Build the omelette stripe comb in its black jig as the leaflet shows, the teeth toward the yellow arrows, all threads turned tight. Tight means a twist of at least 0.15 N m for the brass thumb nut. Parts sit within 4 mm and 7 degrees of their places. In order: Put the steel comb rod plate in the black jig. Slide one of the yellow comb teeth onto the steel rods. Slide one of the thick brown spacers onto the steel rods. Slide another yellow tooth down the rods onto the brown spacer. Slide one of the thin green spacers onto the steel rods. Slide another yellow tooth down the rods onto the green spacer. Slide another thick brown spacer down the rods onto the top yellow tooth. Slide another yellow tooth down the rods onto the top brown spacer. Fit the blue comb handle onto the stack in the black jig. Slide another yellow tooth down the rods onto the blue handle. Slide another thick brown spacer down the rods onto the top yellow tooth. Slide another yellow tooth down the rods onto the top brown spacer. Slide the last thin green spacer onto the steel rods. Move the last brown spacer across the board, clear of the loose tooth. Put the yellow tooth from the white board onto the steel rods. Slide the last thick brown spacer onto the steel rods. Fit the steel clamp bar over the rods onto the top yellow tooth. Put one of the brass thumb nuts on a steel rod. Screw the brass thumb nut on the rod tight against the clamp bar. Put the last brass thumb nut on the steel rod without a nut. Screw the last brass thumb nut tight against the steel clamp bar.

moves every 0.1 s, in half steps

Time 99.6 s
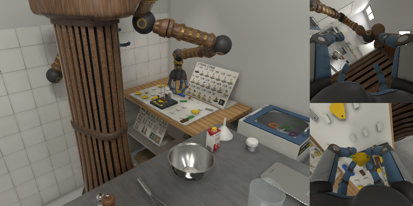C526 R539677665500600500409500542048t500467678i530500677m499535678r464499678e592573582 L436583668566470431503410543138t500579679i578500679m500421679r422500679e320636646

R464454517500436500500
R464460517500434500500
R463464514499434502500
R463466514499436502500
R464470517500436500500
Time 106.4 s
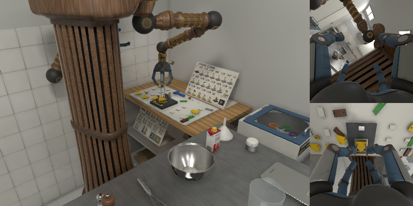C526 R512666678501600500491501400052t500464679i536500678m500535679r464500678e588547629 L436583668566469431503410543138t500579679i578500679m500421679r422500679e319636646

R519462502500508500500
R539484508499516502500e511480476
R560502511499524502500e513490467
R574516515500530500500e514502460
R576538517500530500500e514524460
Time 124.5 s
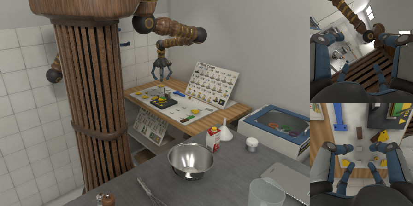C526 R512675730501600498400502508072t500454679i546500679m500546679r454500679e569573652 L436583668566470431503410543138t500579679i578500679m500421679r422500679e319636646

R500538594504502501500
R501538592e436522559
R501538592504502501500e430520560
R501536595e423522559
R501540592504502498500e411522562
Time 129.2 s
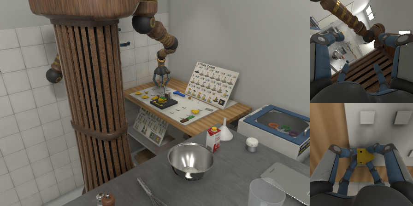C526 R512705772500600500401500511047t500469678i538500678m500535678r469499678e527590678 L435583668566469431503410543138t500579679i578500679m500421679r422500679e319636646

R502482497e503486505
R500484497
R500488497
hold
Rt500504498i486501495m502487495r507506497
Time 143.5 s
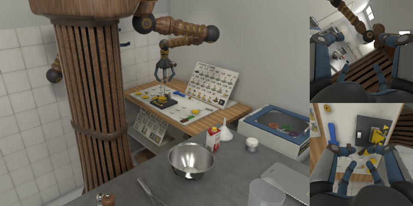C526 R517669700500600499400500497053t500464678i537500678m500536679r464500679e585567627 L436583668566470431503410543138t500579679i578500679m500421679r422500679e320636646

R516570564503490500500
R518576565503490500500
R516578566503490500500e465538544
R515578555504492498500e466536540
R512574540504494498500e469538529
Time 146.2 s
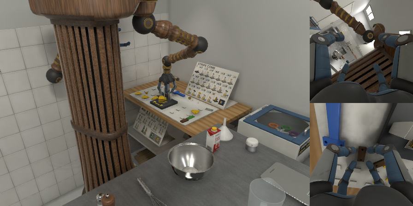C526 R522705719500600500401500487053t500464678i537500678m500536679r463500679e571587640 L436583668566470431503410543138t500579679i578500679m500421679r422500679e319636646

R500508497
hold
hold
hold
Rt500504500i496500500m500495500r505500500
hold
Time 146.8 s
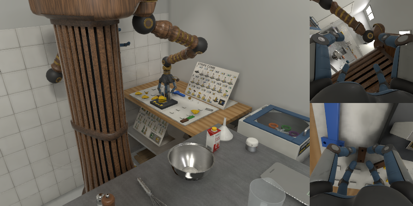C526 R522706719500600500401500487049t500465678i536500678m500535679r465500679e571588640 L436583668566470431503410543138t500579679i578500679m500421679r422500679e319636646

Rr505500500
Rt500504500i496500500m500495500r505500500
Ri496500500m500495500r505500500
Rt500504501m500495500r505500500
Rt500504501i496500501m500495500r506500500
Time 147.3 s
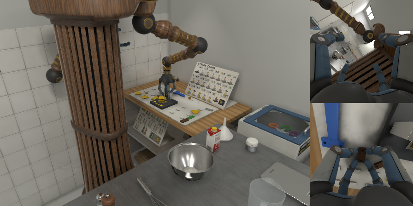C526 R522706719500600500401500487037t500471679i531501679m500527679r472499679e571587640 L436583668566470431503410543138t500579679i578500679m500421679r422500679e319636646

Rt500504500i495499500m500495500r506501499
Rt500506500i495499500m500495500r506501500
Rt500505500i500499499m500495500r502501499
Rt500505500m500494500r502501499
R500502497t500505500m500499499
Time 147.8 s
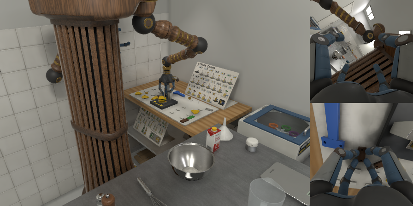C526 R522706719500600500401500487026t500478679i530500679m500524680r473499680e571587640 L436583668566470431503410543138t500579679i578500679m500421679r422500679e319636646

Rt500506500
Rt500506500
R500502497t500507499
Rt500508499
Rt500508498
Rt500509498
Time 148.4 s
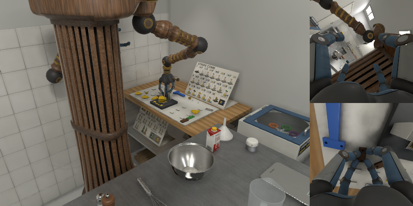C526 R522705719501600500401501487022t500484681i531502679m501526680r475500679e571587640 L436583668566470431503410543138t500579679i578500679m500421679r422500679e320636646

Rt500505497r502500499
Rt500508495i493498497m499491496r507500497
Rt500511494i488498495m499486494r511500495
R495504496499500502500t500514493i485498494m499483492r514500494
Rr512501494
Rt500513493
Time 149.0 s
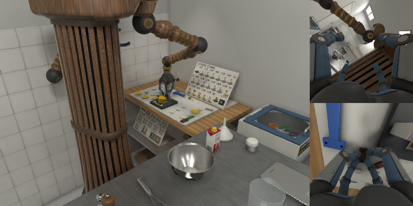C526 R522705719501600500401501487020t500485680i529505679m504524679r480496677e571587641 L436583668566470431503410543138t500579679i578500679m500421679r422500679e320636646

hold
hold
R497498498
R497492498
R498484499
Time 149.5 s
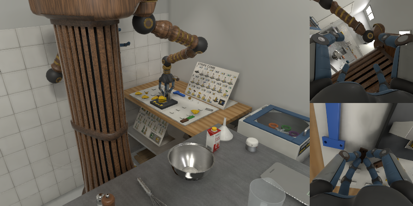C526 R522704719500600500401500487014t500485680i525509677m502518677r488499673e571587640 L436583668566470431503410543138t500579679i578500679m500421679r422500679e319636646

R500480497e505486504
R500482497
R500486497
R500492497
Rm500498498r500501500
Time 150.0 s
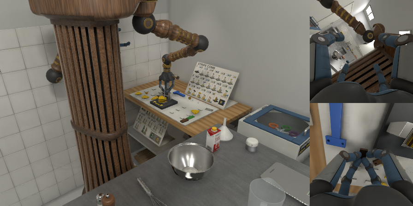C526 R522701719500600500401500487005t500487679i525510677m501511673r489499672e573584640 L436583668566470431503410543138t500579679i578500679m500421679r422500679e319636646

hold
hold
R500506497
R500514497
R498518499
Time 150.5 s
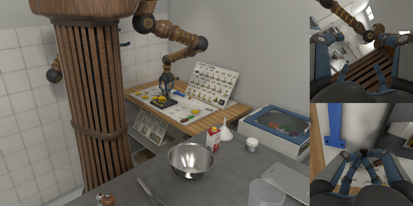C526 R522703719500600500401500487004t500488679i527509678m501512673r488500673e572585641 L436583668566470431503410543138t500579679i578500679m500421679r422500679e319636646

R498514499
R500508497
R501504498t500509495i489493495m499499500
Rt500501497i494493496m499505502r494500502
Rt500486501i502493499m499516505r483500505
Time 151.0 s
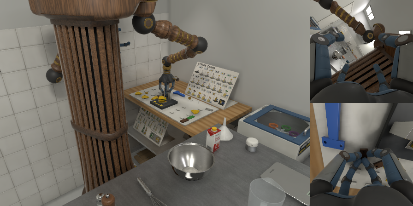C526 R522705719500600500401500487007t500487678i528508678m500514674r486500673e571587641 L436583668566470431503410543138t500579679i578500679m500421679r422500679e319636646

Rt500474503i508493501m499523505r476500506
R500498497t500480501i510496502m500520504
Rt500486499i508497501
Rt500496499m500509502
Rt500498499i501498500
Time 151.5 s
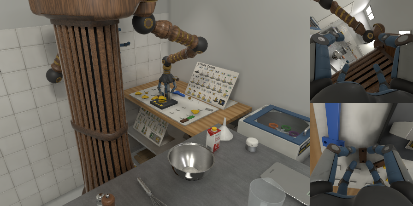C526 R522705719500600500401500487054t500463679i537500678m500536678r464500679e571587641 L436583668566470431503410543138t500579679i578500679m500421679r422500679e319636646

Rm500506502
R500496497m500501500
R500492497m500498500
R501486498
R500480497
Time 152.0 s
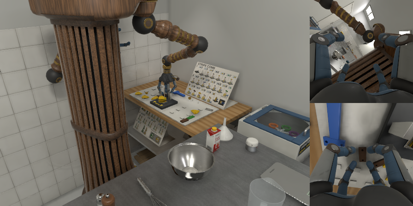C526 R522703719500600500401500487055t500463678i537500679m500537679r464500679e572586640 L436583668566469431503410543138t500579679i578500679m500421679r422500679e319636646

R498478499
R498478499
R500486497
hold
hold
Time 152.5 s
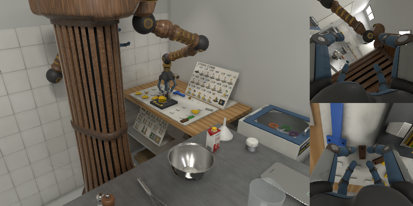C526 R522700719500600500401500487054t500463678i537500679m500537679r464500679e573584640 L436583668566470431503410543138t500579679i578500679m500421679r422500679e319636646

R496502499500490500500t500501500i499500500m500499499
R493506499500480500500t500502499i496500498m500495498r505500498e494494513
R494508498500480500500t500501500i499500500m500499500r501500500
R497506498500484500500t500502500i496500499m500496499r504500499
R497502498501490498500t500505498i493500497m500493497r507500497
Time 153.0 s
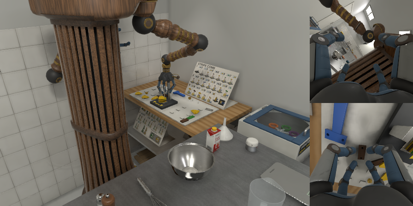C526 R521702719500600499404500473050t500465678i535500678m500535678r466500678e572583642 L436583668566469431503410543138t500579679i578500679m500421679r422500679e319636646

R498500499501494498500t500500501i501500501m500501501r498500501
R500500497
Rm500505502
hold
hold
R498500499
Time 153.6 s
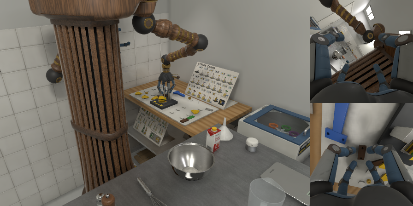C526 R520702719501600500404501471051t500464679i536500679m500535679r464500679e572583642 L436583668566470431503410543138t500579679i578500679m500421679r422500679e319636646

R500506497
R500508497502500501500
R500510497
R500510497
R500510497
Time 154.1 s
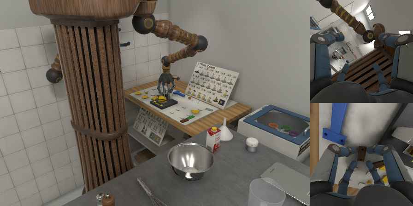C526 R521705719500600500404500471051t500464679i536500679m500535679r464500679e571585642 L436583668566470431503410543138t500579679i578500679m500421679r422500679e319636646

R500510497
R500510497
R500508497
R501508498
R501508498
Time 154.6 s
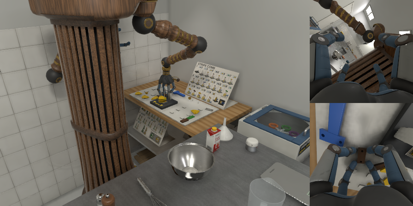C526 R521707719500600500404500471051t500465679i536500679m500535679r464501679e571587642 L436583668566470431503410543138t500579679i578500679m500421679r422500679e319636646

R500498497
Rt500499500r500499500
hold
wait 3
Rt500501500i499500500r501500500
R498500499t500505500i495500500m500495500r506500500
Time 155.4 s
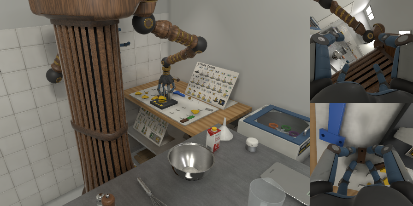C526 R521707719500600500404500471052t500464679i536500679m500535679r464500679e571587642 L436583668566470431503410543138t500579679i578500679m500421679r422500679e319636646

hold
Rt500505500i494500500m500495500r506500500
R500500500t500505500i493500499m500495500r506500500
Rt500505500i494500500m500495500r501500500
Rt500503500i498500499m499500500
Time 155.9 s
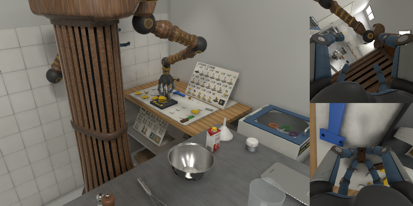C526 R521707719500600500404500471040t500471679i531500680m501530679r471500680e571587642 L436583668566470431503410543138t500579679i578500679m500421679r422500679e320636646

Rt500503498i494500497m499495497r506500497
Rt500506497i490500495m499490495r512501495
hold
Rt500505497i491499496r509501496
hold
Ri492497497r508502497
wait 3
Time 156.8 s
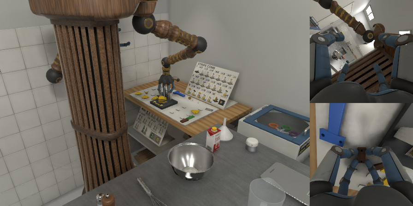C526 R520707719500600500404500471036t500472678i529501678m501528678r473499679e571587642 L436583668566470431503410543138t500579679i578500679m500421679r422500679e319636646

hold
Rm498492497r507504497
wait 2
R501496496
R501492496
R501490498i492496497m497492496
R500490500
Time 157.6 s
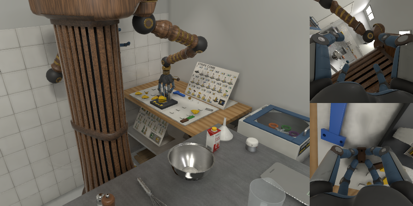C526 R521706719500600501404500471036t500472678i529501679m501528678r473499679e571586641 L436583668566470431503410543138t500579679i578500679m500421679r422500679e319636646

R500486497
R500484497
R500484497
R500486497
hold
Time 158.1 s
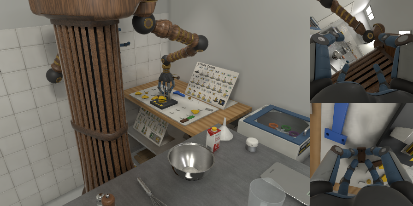C526 R521702719500600501404500471036t500472678i529501679m501528678r473499679e572584641 L436583668566470431503410543138t500579679i578500679m500421679r422500679e319636646

R498496499
R498498499499500502500
Rm496492496r507505496
hold
R500496497
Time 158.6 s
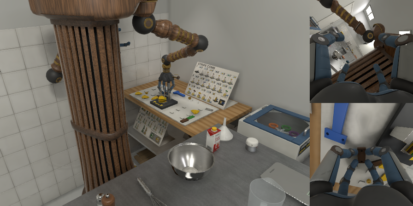C526 R521702719499600500404499471036t500472678i529501679m501528678r473499678e572584641 L436583668566470431503410543138t500579679i578500679m500421679r422500679e319636646

R501478496
R499458492500502500500
R495438473500508500500
R490424454500514500500i493495497m495492497r507505497e532460472
R486418440500516500500e534456466
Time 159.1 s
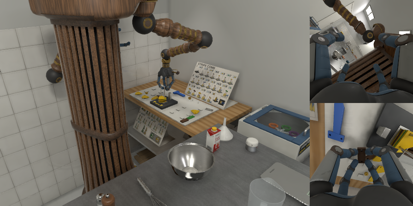C526 R519687712500600501402500478036t500472678i529500679m501528678r473499678e578578637 L436583668565469431503410543138t500579679i578500679m500421679r422500679e319636646

R484418434500518500500
R483418431498520499500
R483420431497520500500
R483426428497520500500
R482436422497522500500e523474457
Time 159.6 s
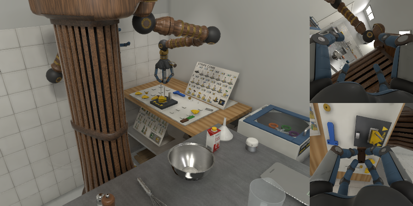C526 R515666693500600501400500497036t500472678i529500679m501528678r473499678e586569624 L436583668566470431503410543138t500579679i578500679m500421679r422500679e319636646

R481456421497524500500e519484459
R481476427497522500500
R486498446497514500500
R492512471497508500500m494491496
R496514489
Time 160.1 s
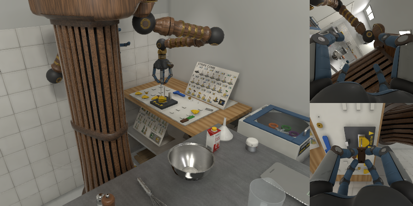C526 R511663679500600500401500512036t500472678i529500679m501528678r473499678e589568615 L436583667566470431503410543138t500579679i578500679m500421679r422500679e320636646

R498508496
R500504497
hold
hold
hold
hold
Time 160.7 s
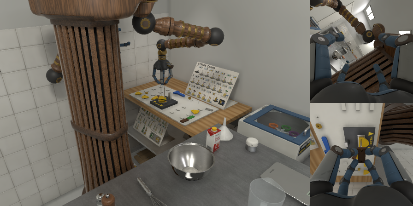C526 R511664679500600500401500512036t500472678i529500679m501528678r473499678e589569615 L436583668566470431503410543138t500579679i578500679m500421679r422500679e320636646

R500504500
R500508500502500501500
R501510498
R500510497
R500508497
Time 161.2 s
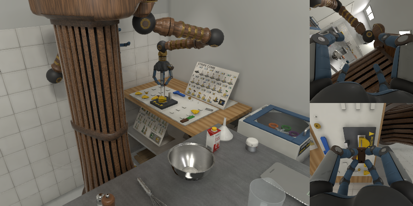C526 R512666679500600500401500512036t500472678i529500679m501528678r473499678e589571614 L436583668566470431503410543138t500579679i578500679m500421679r422500679e320636646

R498508499
R498510499
R497510498
hold
R500502497
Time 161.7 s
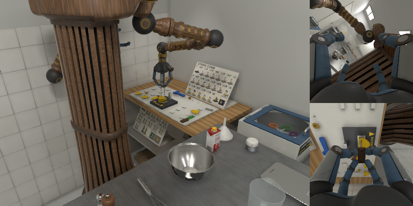C526 R512669679500600500401500512036t500472678i529500679m501528678r473499678e589572614 L436583668566470431503410543138t500579679i578500679m500421679r422500679e320636646

hold
hold
R498516499
R498536499
R500552497
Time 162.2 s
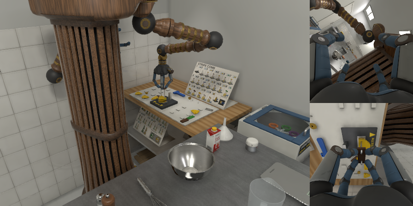C526 R512674679500600500401500512036t500472678i529500679m501528678r473499678e588575614 L436583668566470431503410543138t500579679i578500679m500421679r422500679e320636646

R500562497
R500566497500498500500
R500560497
R500544497501500498500
R500528497t500504499i494496498m496493497r505504499
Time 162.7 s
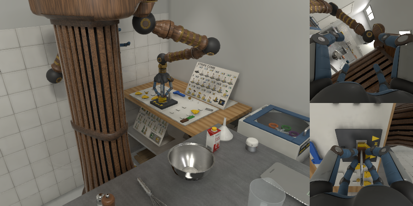C526 R512690679500600500401500511036t500472678i529500679m501528678r473499678e585583614 L436583668566470431503410543138t500579679i578500679m500421679r422500679e320636646

R500514497t500501499i498499499m499498499r502501499
R500506497t500499500i501500500m500501500r499500500
R500502497t500499500i502500500
Rt500498500i502499500m500502500r498501500
Rt500497500i503499500m499502500r498501500
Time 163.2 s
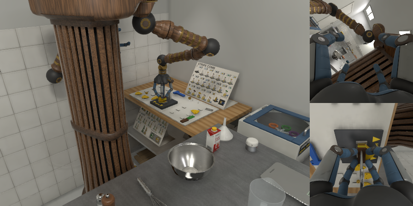C526 R512692679500600500401500511041t500470678i531501679m501531679r471499679e584585614 L436583668566470431503410543138t500579679i578500679m500421679r422500679e320636646

Rt500494500i505499500m499505500r494501500
Rr494501500
hold
R498496499t500498500i502499500m500503500r496500500
R498480499t500493500i507499500m500508500r492500500e503486505
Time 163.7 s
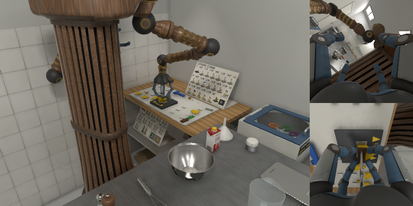C526 R512691679500600500401500511052t500464678i536500679m500536679r464500679e584585614 L436583668566470431503410543138t500579679i578500679m500421679r422500679e320636646

R498460499t500492500i508500500m500508500r492500500e508474506
R501436498e513462503
R498418499i503500500
R496410502
R491412505
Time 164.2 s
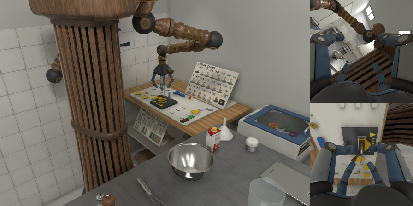C526 R512673679500600501401500511066t500457678i543500679m500543679r457500679e588574614 L436583668566469431503410543138t500579679i578500679m500421679r422500679e320636646

R474434520
R456460537
R439490551
R430514560e455528589
R433536556500502500500e450534583
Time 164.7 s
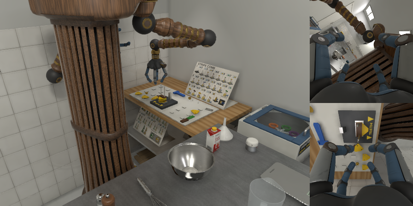C526 R497666692500600500401500511067t500457678i543500679m500543679r457500679e582574631 L436583668566470431503410543138t500579679i578500679m500421679r422500679e320636646

R438552550e448542569
R441562545e446548559
R444566545e445546554
R446566546502500501500
R447566545
